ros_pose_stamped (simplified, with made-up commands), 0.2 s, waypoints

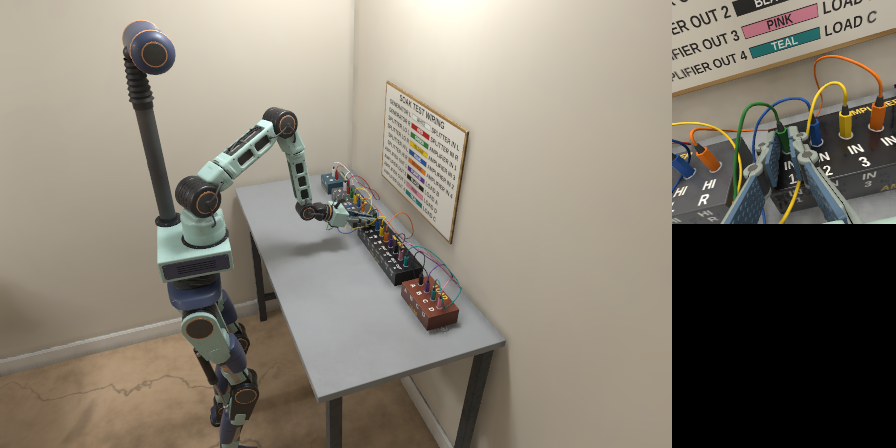R 659 149 86, 93 4 -36, 5 -100 -1, 14. Base. Camera 41 -1360 1098, 25 80 -54, 95 -30 0
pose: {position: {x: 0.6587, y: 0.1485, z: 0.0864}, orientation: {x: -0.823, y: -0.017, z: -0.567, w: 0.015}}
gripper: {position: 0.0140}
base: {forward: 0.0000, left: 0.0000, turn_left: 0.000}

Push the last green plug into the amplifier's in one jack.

pose: {position: {x: 0.6594, y: 0.1504, z: 0.0850}, orientation: {x: -0.833, y: -0.016, z: -0.553, w: 0.016}}
gripper: {position: 0.0302}
base: {forward: 0.0001, left: 0.0002, turn_left: 0.000}
